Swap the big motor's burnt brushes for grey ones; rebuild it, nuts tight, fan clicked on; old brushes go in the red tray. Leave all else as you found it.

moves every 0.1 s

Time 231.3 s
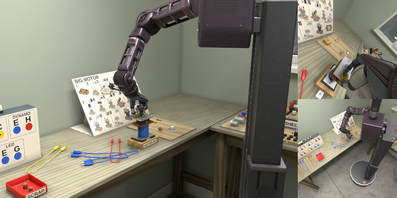C515 R486611601500600500557500582012t513523605i513556605m506537562r491534555l482533550e499514608

R500502498500452500500t500505500i500495500
R501501498500475500500t500499500i501495500
Rt500502499i501498499
Rt500507498i501494498m500500499r500500499l500500499
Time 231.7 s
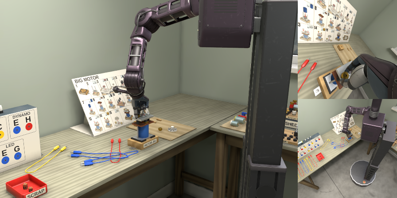C515 R486612601500600500527500596009t513524604i513554605m506537562r491534555l482533550e497512607

Rt500512497i501490497m500500497r500500497l500500498
R500500498501500501500t500512497i501489497
Rt501512497m500500497l501500498
R501500499500513500500m500500497r500500498l501500498e500500499
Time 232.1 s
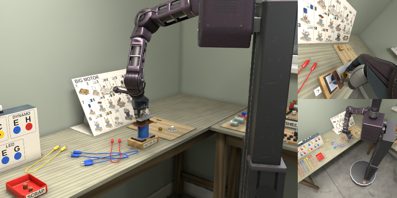C515 R486612600500600500528500596007t513526604i513553605m506537559r492534553l483533548e497512607

R500500500500537500500r500500498
R500500500500555500500m500500497r500500498l500500498
R501500499500562500500
R501500499499562500500m500500498r500500498l500500498
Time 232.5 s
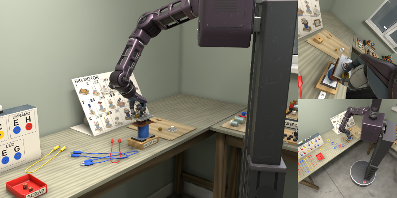C515 R486612601500600501580500560007t512526604i513553605m506537556r492533551l482533546e500516608

R501500499499562501500m500500498r500500498
R501500499500562501500
R501500498500562500500
R501500498499562500500t503511497m500501499r500501499l500501499
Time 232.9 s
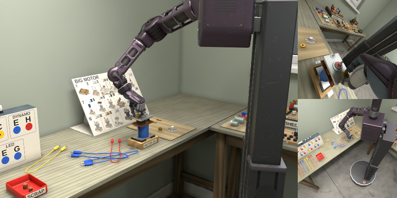C515 R487612601500600501593500464007t512526604i513553605m506537554r492533549l482533544e506520613

R501500499499561501500e525501525
R501499499500561501500t502510497i502490497
R500500499500562500500t502511497i502489497r500501499l500501499
R500500499499562501500
